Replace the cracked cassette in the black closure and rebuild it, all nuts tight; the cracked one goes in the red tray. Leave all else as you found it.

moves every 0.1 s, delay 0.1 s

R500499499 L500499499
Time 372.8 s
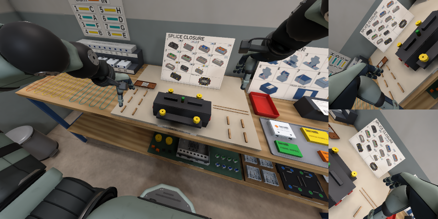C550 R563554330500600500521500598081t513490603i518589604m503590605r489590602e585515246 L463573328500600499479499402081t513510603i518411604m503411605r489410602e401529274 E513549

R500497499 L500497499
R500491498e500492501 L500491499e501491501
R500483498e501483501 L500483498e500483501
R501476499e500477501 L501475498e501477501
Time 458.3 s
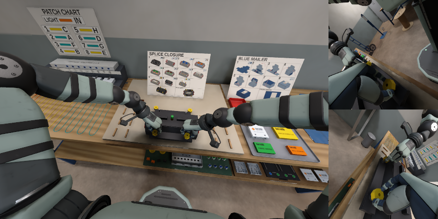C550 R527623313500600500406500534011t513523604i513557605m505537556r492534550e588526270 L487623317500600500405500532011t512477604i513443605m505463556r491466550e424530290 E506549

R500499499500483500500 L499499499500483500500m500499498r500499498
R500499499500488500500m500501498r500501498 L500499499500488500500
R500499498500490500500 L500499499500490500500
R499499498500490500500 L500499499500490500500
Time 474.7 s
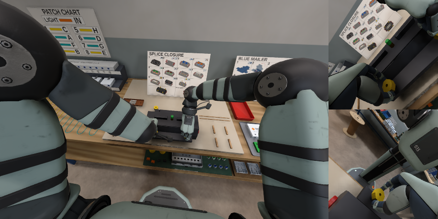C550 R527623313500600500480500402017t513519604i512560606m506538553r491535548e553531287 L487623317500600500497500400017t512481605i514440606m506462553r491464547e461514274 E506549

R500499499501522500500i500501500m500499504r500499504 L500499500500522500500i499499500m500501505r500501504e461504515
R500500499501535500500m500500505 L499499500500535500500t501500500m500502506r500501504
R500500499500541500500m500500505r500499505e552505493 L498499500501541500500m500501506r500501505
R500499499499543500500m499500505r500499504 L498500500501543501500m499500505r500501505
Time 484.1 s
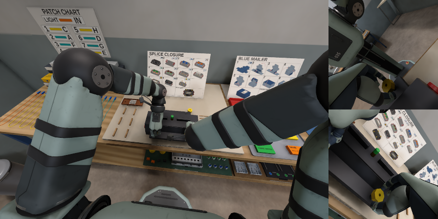C550 R527623312500600500523500597018t513518605i513560606m505537562r491534555e546514267 L487623317500600500509500600016t513481605i512441606m505464562r492466555e463531294 E506549

R500500499500499500500t500505500i500500499 L500499499500499500500t500495500i500502499
Rt500505500 Lt500498500i501507499
R500500499500497500500t499500500i500498500 L500499499500497500500t501493498i502512497m500500499r500500499
R500499499500493500500t500505499i501492499 L500499499500493500500t501488496i502518495m500500497r500500497
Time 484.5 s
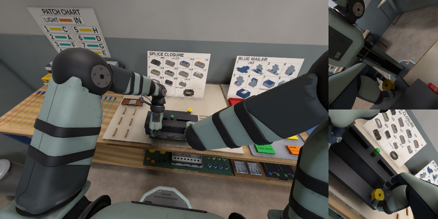C550 R527623312500600500521500598014t513522605i513560605m505537562r491534555e546514267 L487623317500600499507501600014t513479605i512442606m505464562r492466555e462531294 E506549

R500500499500480500500t500510497i501486497m500500497r500500498 L500499500500479500500t501486496i502519495
R500500499500466500500t501514496i502484496 L500499500501465500500m500500497e454504509
R501500499500459500500r500500498 L500499501501458500500m500500497r500500498
R501500499500457500500i503484496m500500497r500500498 L500498501500457499500t502486496r500500498
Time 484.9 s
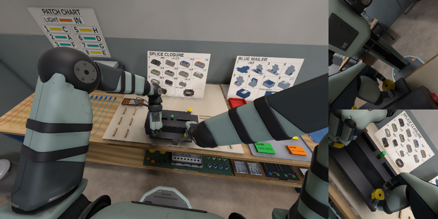C550 R527623313500600499494501600012t513523604i512558605m505537560r491534553e558515268 L487623317500600500480500598012t512479604i512444606m505464559r492466553e452531296 E506549

R500501499500455500500r500500498 L500498501500455499500i503518494m500500497r500500498
R500501500500453500500m500500497r500500498 L499499501500452500500
R500501499500451500500m500500497r500500498 L499499501500450500500m500500498r500500498
R500501499500449500500 L498498501501449500500
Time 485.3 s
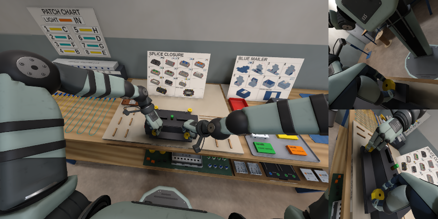C550 R527622313500600499436500577012t513522604i513557605m505537557r491534551e586524269 L487623317500600499425500566012t513478604i512444606m505463555r492466550e430532295 E506549

R499501499500448500500t500514496m500500498r500501498 L498498501501448500500m500499498r500499498
R499501499500448500500 L498498501501447499500
R499501499500448499500 L498498501500447499500
R499501499500448499500m500501499r500501498 L498498500500448500500r500499499
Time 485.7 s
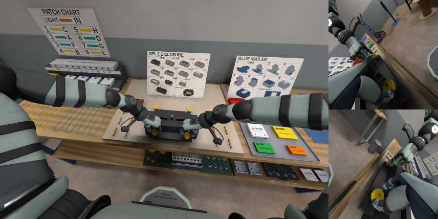C550 R527622313499600500401499515012t513522604i513557605m506537554r491535549e592531272 L487623317500600500400500499013t513479604i512444606m505463553r492465548e416531288 E506549

R499501499500450499500 L498498500501449500500
R500501499499451500500 L499498499501451500500
R499501499499453499500 L499498499501453500500
R499501499500455499500 L500498499500455500500
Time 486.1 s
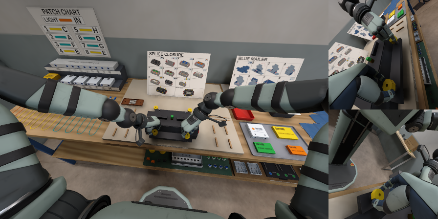C550 R527622313499600500416499446013t513522604i513557605m505538553r491536547e579532281 L487623317500600499426499433013t514479604i512444606m505462553r492464547e422524284 E506549

R499501498500457499500 L500498498500457500500
R499501499500461499500 L500498498501460499500
R499501499500465499500 L500499498501465499500
R499500499500478499500 L500499498500478499500
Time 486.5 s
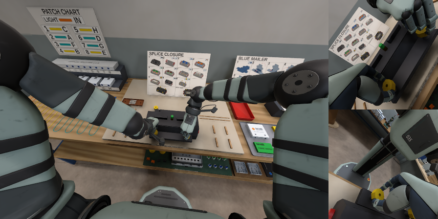C550 R527622313499600500463499407013t514523604i513557605m505538553r491536547e560531286 L487623317500600500479500402013t513479604i512444606m505462553r492464547e451515278 E506549

L500498498500491500500
R499501499
R499501499501499499500
hold
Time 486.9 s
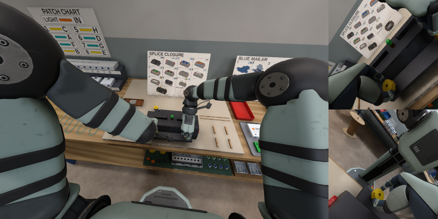C550 R527622313499600499481499402013t513523604i513557606m505538553r491536547e553531286 L487623317500600500499500400013t513479604i512444606m505462553r492464547e460514275 E506549

hold
R500499499500500500500 L500499499
hold
hold
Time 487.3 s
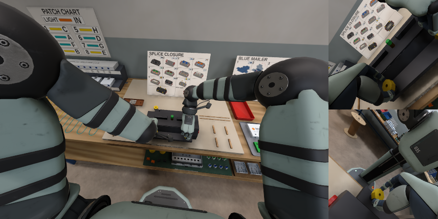C550 R527622313499600499482499402013t513523604i513557606m505538553r491536547e553531286 L487623317500600500499500400013t513479604i512444606m505462553r492464547e460514275 E506549

hold
R499501499t501513496i501486496r500501500 Lt501487497i502515496
R499501499501501499500t500506499i500494499 Lt500494499i501507499
Rt500499500i501500500r500499500 Lt500501500i501500500
R499501499500501499500i501501500r500499500 Li500499500
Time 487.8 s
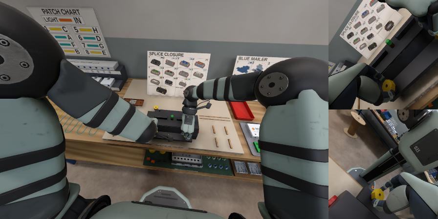C550 R527622313499600500481500402014t513522604i513558606m505538553r491536547e553531286 L487623317500600500499500400014t512479604i512443606m505462553r492464547e460514275 E506549

L500499498500501500500t500501500
R500500499500501500500t500499500i500501500 Lt500501500
R500500498500503500500t500498500i500502500 L500499499500503500500t500502500i500499500
R500499498500507500500t500496500i500504500 L499499499500507500500t500505500i500494499m500500501r500501501
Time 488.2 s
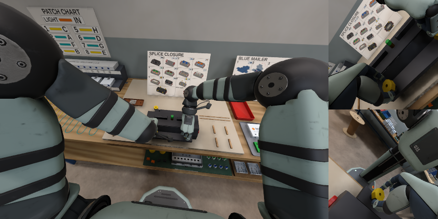C550 R527623313500600500479500402017t513520604i514560606m505538553r491535547e553531286 L487623317500600500496500400017t512481604i512441606m505462553r492464547e459514275 E506549

R500499499500520500500i500503500 L499499499500520500500t500504500m500501505r500501504
R500500499500534500500m500499502r500500502 L499499500500534500500t500502500i500497499m500500505r500501504
R500500499500542500500m500499505r500499504 L499499501500541500500t500499500m500500505r500501505
R500499499500543500500i499499500r500498505 L498500500500543500500m500500505r500501504
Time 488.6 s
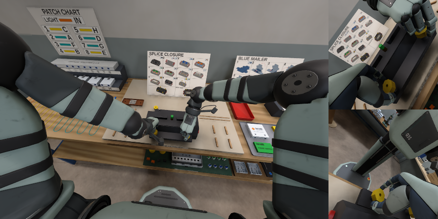C550 R527623313500600500448500415021t513517604i514563606m505537554r491535548e562531286 L487623317500600499463500407022t512485604i512437605m505463557r492465551e446515279 E506549

R500499499500545500500t499499500m500500505r500499505 L499500500501545500500r500501503
R500499498500548500500m500500505r500500504 L499499500501549500500r500500502
R501499499500551500500r500500503e540500478 L500499500501551501500m500500501
R501499499500551500500 L501499499501552501500
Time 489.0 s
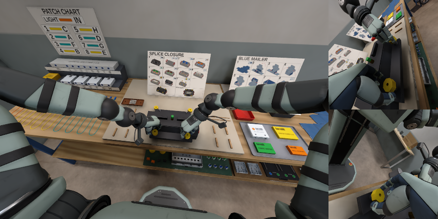C550 R527623313500600500406500466021t513516604i513562606m505537561r491534554e581531280 L487623317500600499413500450021t512483604i512437605m505463562r492466555e420525283 E506549

R501499499501551500500 L501500499500552500500i500501500
R501499499501551500500 L501500499500552500500
R500499499500551500500 L500500499500551500500
R500499499500551500500 L500500498500552500500
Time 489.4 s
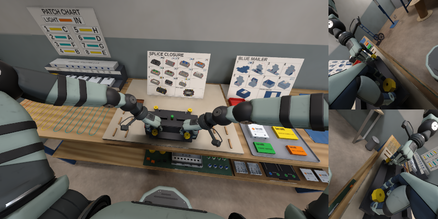C550 R527623313500600500408500539021t512516604i513562606m505537562r491534555e591530270 L487623317500600500402500522020t512483604i512438605m505463562r492466555e419531289 E506549

R500499499500550499500e472480499 L500500498500550500500
R499498499501547499500 L500500498500547500500
R499498499501545500500 L500500498500545501500
R499498499501544500500 L500500498500544501500
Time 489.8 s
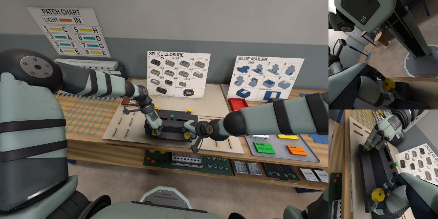C550 R527623312500600500462501592021t512516604i513562606m505537562r491534555e574518269 L487623317500600500447500585020t512483604i512438605m505463562r492466555e440531296 E506549

R499498499501543500500 L500500497500542500500
R499499499501540500500 L500500497500539500500
R499499499500535501500 L500499498500534500500
R500499499500523501500 L501499499500522500500
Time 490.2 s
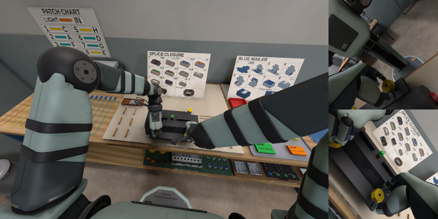C550 R527622312501600500512500599021t512516604i513562606m505537562r491534555e551514267 L487623317500600500495501600020t512483604i512438605m505463562r492466555e455531296 E506549

hold
hold
hold
Rt500502500i500497500 Lt500499500i500501500
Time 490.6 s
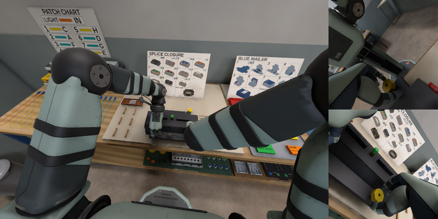C550 R527622312500600500525500597021t512516604i513562606m505537562r491534555e543514266 L487623317500600499508501600020t512483604i512438605m505463562r492466555e462530294 E506549

Rt500505500i500494500 Lt500495500i500504500
Rt500505500i500494500 Li500504500
Rt500505500 L500500499501499500500t500495500i500505500
R500500499500499500500t500504500i500499499 Lt500496500i500505500
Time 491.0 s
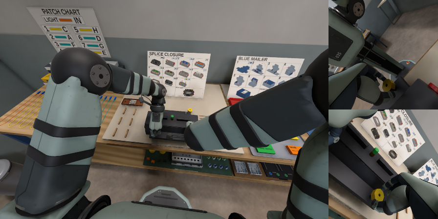C550 R527622312500600500525500597015t513520605i512559606m506537562r491534555e543514266 L487623317500600499508501600015t512480604i512441605m505463562r492466555e462530294 E506549

Rt500502500i500494499 L500499499500499500500t500498500i500502500
R500500499500497500500t501507498i502488497m500500499r500500499 L500499499500497500500t501493498i501507498m500500499r500500499
R500500499500493500500t501512497i502483496m500500497r500500497 L500500499500493500500t501487497i502512497m500500497r500500497
R500500499500480500500t501514496i502483495 L500500499500480500500t501486496i502513496
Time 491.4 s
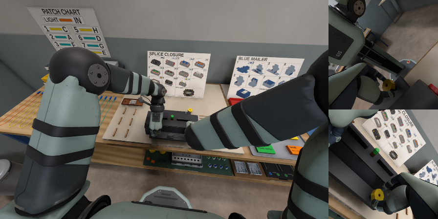C550 R527622313500600500522500598013t513521605i513557606m506537561r491534555e544514266 L487623317500600500504500600013t512479604i512442605m505463561r492466555e461530294 E506549

R499500498500466500500m500500497 L500499500500466500500t502486496i502514496m500500497e455505509
R500500498500458500500m500500497r500500498 L500499500500458500500m500500497r500500498
R500500499500457500500i503484495r500500498 L500499500500457500500r500500498
R500500499500456500500m500500497r500500498 L500499500500456500500m500500497r500500498
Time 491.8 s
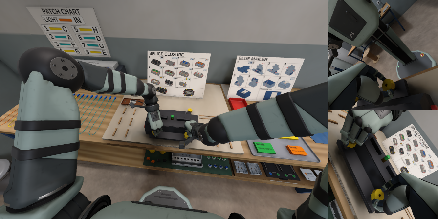C550 R527622313500600500474500597013t513522604i512557606m506537557r491534551e563515268 L487623317500600500457500590012t512477604i513442605m506463557r492466552e446531296 E506549

R500501499500454500500r500501498 L499499500500455500500
R500501499500452500500 L499498500500453499500m500500498r500500498
R500501499500450500500m500500498r500501498 L499498500500450499500
R500501499500448500500 L498499500500449500500m500499498r500499498
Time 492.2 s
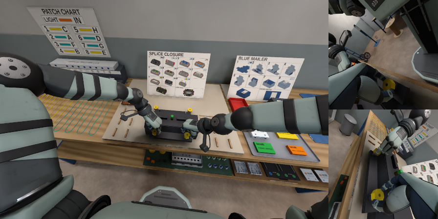C550 R527622313500600500420500560013t513521604i513556605m506537555r491535549e588525268 L487623317500600499410500544012t513478604i513442605m506463555r492466549e426532293 E506549

R500501499500447500500 L499498500500449500500
R500501499500448500500i502485496m500501499r500501499 L499498500501449500500
R500501499500448499500 L499498500501448500500e496490488
R500501499500449499500 L499498500501449500500r500499499
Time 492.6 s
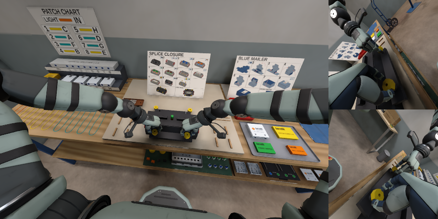C550 R527622313499600500400499490013t513521604i513556605m506538553r491535548e589531274 L487623317500600499404499472012t513477604i513442605m506462553r492465548e416530286 E506549

R500501499500451499500 L500498500500452499500
R500501499500453499500 L500499499500453499500
R500501499500454499500 L501498499501455499500
R500501499500456499500 L501499499500457500500
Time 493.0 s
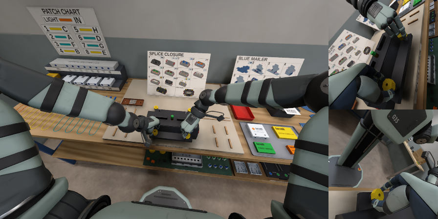C550 R527622313499600500430500428013t514522604i513556606m506538553r491536547e575531282 L487623317500600499444499417013t513478604i513443605m506462553r492464547e427522283 E506549

R500501499500460499500 L501499499500460500500
R499501500500465499500 L501499499500464499500
R499501500500477499500 L501499499500476499500
R499501500500490498500
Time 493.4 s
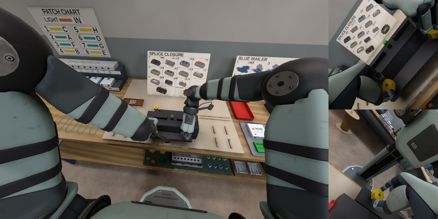C550 R527622313499600500477499403013t514522604i512557606m506538553r491536547e556531286 L486623317500600500494500400013t512478604i513443605m506462553r492464547e455514277 E506549

L500499499500498500500
hold
R500500499500500500500t499514496
hold
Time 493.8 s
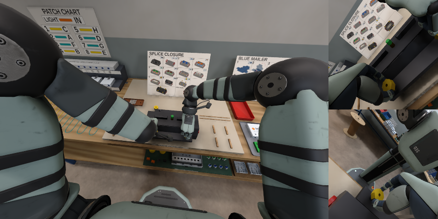C550 R527622313499600499482499402013t514522604i513557606m506538553r491536547e553531286 L487623317500600500499500400013t512478604i513443605m506462553r492464547e459514276 E506549

R500500499
hold
Rt499513497 Lt503486497
Rt499506499i501492499 Lt502493499i501506499
R499501499501501499500t501500500i500501500 Lt500500499i500499500
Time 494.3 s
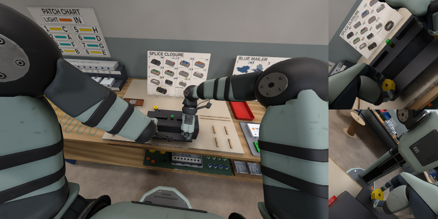C550 R527622313499600499482499402014t513521604i512557606m506538553r491536547e553531286 L487623317500600500499500400013t512478604i513443605m506462553r492464547e459514276 E506549

Rt500499500 Lt500501500
hold
Rt500499500i500501500 L500499499500501500500t500501500i500499500
Rt500499500i500501500 Lt500501500
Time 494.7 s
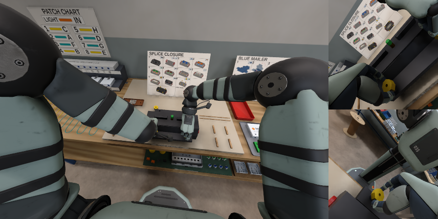C550 R527622313500600500481500402016t513520604i512559606m506538553r491536547e552531286 L487622317500600500498500400016t511480604i513441605m506462553r492464547e459514276 E506549

R500500499500502500500t500495500i500505500m500500501r500500501 L500499499500502500500t500503500i500497500
R500499499500504500500m500499504r500499504 L500500499500503500500t500502500i500498500
R500499499500515500500t499497500i500503500m500500505r500499504 L499500499500514500500t501502500m500501503r500501503
R500499499500530500500t499500500i500500499m500500505r500499505 L499500499500529500500m500500505r500502505
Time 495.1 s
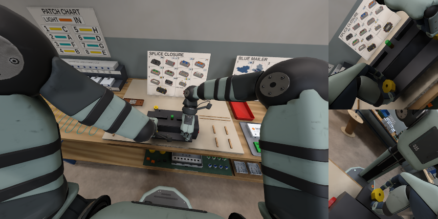C550 R526622313500600500476500403022t513516604i512563606m506537555r491535550e553531286 L487622317500600500493500400019t511482604i513439605m506462553r492464547e458514276 E506549

R500500499500539500500t500501500m500500505r500499504 L499499500501539500500t501501500i500499500m500500505r500502505
R500500500500542500500r500499503 L499499500501542500500m500500505r500501505
R500499499500544500500m500499503r500500502 L498499500501543501500m500501504
R500499498500547500500 L499499500500547501500m500501503r500500503
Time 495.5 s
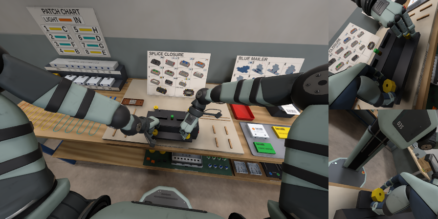C550 R527622313500600500428500430021t513516604i512562605m506537561r491534554e570531284 L487622317500600500442500418020t512483604i513438605m506463559r492466553e433519281 E506549

R501499498500549500500 L500500500500550501500m500500502
R501499499500550500500e535499478 L501500500501551500500
R501499499501551500500 L501500500501551500500
R501499499501551500500 L500500499500551500500
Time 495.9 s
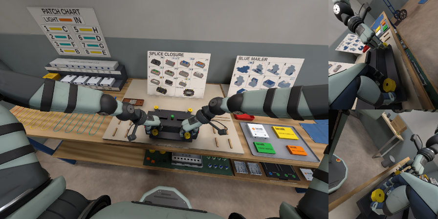C550 R527622313500600499400500495021t513516604i512562605m506536562r491534555e586530276 L487622317500600500403500476020t512483604i513438605m506463562r492466556e416529285 E506549

R501499499500551500500 L500500498500551500500
R500499499500551500500 L501500498500552500500
R500499499500550499500 L501500498500551500500
R500498500501548499500 L501499498500548500500
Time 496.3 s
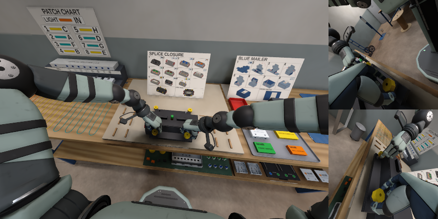C550 R527622313500600499422500563021t513516604i512562605m506536562r491534555e590526268 L487622317500600500412500548020t512483604i513438605m506463562r492466556e423532291 E506549

R499498500501546500500 L500499498500545501500
R498498499501544500500 L499500498500543501500
R499498498500543500500 L500500498500542500500
R499498499501541500500e431490496 L500500498500540500500
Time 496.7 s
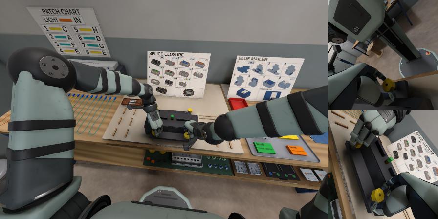C550 R527622312501600500476501597021t513516604i512562605m506536562r491534555e568516267 L487622317500600500459500591020t512483604i513438605m506463562r492466556e441531296 E506549

R499499499501538501500 L500500498500537500500
R500499499501528501500 L501500498500527500500
R500499499500514500500 L501500499500513500500
R500500499500504500500
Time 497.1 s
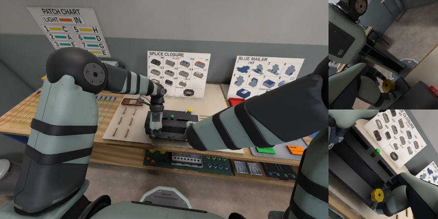C550 R527622312500600500523500597021t513516604i512562605m506536562r491534555e545513265 L487623317500600499504501600020t512483604i513438605m506463562r492466556e459531295 E506549

hold
R500500499
Rt500503500i500498500 Lt500497500i500503500
Rt500505500i500496500 Lt500495500i500505500
hold
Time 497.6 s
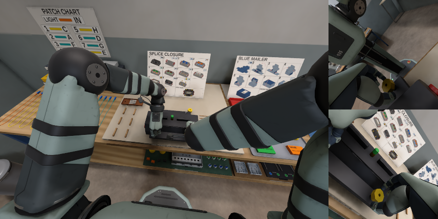C550 R527622312500600500524500597020t513517604i512562605m506536562r491534555e543513265 L487623317500600499504501600019t512483604i513438605m506463562r492466556e460531294 E506549

R499499499500499500500t500504500i500496500 L500499499t500496500i500505500
Rt500504500i500496500 L500499499501499500500t500501500i500501500
Rt500501500i501499500 Lt501495499i501506499r500500499
R500500498500498500500t500506499i501494499m500500499r500500499 L500499499500498500500t501490497i501511497m500500497r500500497
